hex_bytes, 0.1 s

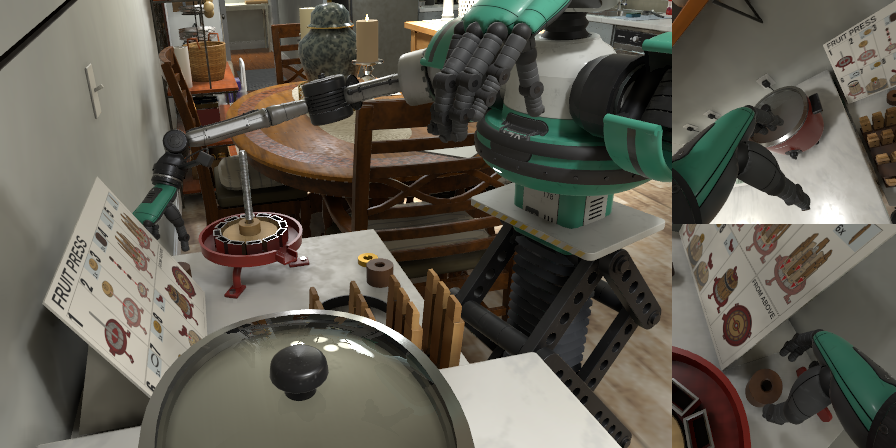R -354 521 1016, 16 98 -10, -57 1 -82, 72, tips 15 3 124, 24 90 125, 6 90 125, -10 40 66, -22 39 60. L 141 137 536, 0 100 0, 87 0 49, 96, tips 15 12 123, 21 -106 124, 4 -106 125, -13 -107 122, -28 -104 102. Base. Camera 591, -1 42 91, 100 3 0

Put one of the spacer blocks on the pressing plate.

7FB8088037E57F381340C800800800800800800800800800800800800800800800800800800800800800000800800800800800800800800800800800800800800800800800800
